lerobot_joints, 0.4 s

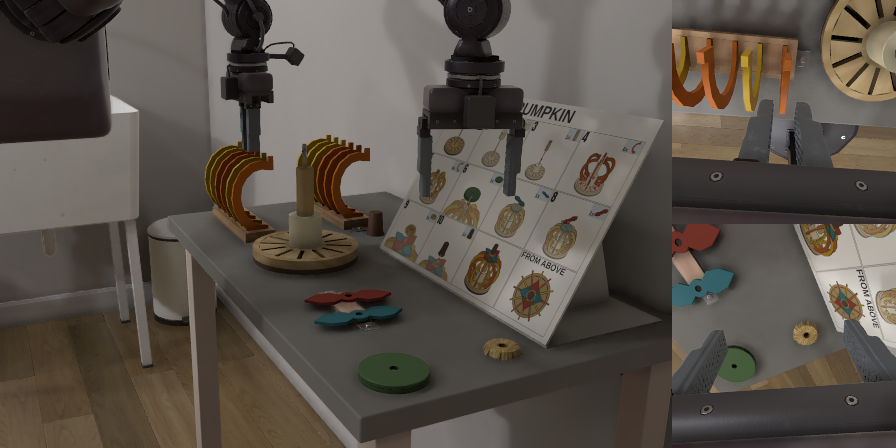R joints 127 46 -136 94 -71 24 -117, 515 -318 942, -1 0 -100, 93 -38 -1, 95. L joints 129 35 -127 124 -62 19 -8, 396 143 932, 0 0 -100, -1 -100 0, 17. Torso joints 678. Base. Camera -16 -1044 1146, 42 87 -28, 90 -44 0
{"right_j1.pos": 127.3, "right_j2.pos": 46.2, "right_j3.pos": -136.1, "right_j4.pos": 93.8, "right_j5.pos": -71.0, "right_j6.pos": 23.8, "right_j7.pos": -116.6, "right_grip.pos": 86, "left_j1.pos": 129.3, "left_j2.pos": 35.4, "left_j3.pos": -127.2, "left_j4.pos": 124.0, "left_j5.pos": -62.3, "left_j6.pos": 19.2, "left_j7.pos": -7.6, "left_grip.pos": 15, "t1.pos": 677.5, "forward.pos": 0.0, "left.pos": 0.0, "turn_left.pos": 0.0}

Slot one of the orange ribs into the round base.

{"right_j1.pos": 127.2, "right_j2.pos": 46.2, "right_j3.pos": -136.1, "right_j4.pos": 93.7, "right_j5.pos": -71.0, "right_j6.pos": 23.8, "right_j7.pos": -116.6, "right_grip.pos": 86, "left_j1.pos": 128.0, "left_j2.pos": 35.2, "left_j3.pos": -127.8, "left_j4.pos": 123.7, "left_j5.pos": -61.7, "left_j6.pos": 17.7, "left_j7.pos": -7.8, "left_grip.pos": 15, "t1.pos": 677.5, "forward.pos": 0.0, "left.pos": -0.1, "turn_left.pos": 0.0}
